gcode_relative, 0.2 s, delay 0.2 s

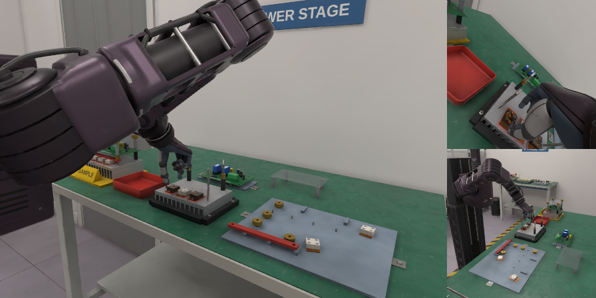R 435 15 79, 0 0 -100, 100 2 0, 21, tips 13 16 105, 13 63 106, 5 36 63, -8 34 55, -18 33 51. Base. Camera -59 -476 324, 80 55 -24, 57 -82 2

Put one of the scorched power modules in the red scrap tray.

G91 G1 X-0.1 Y-0.4 Z-4.3
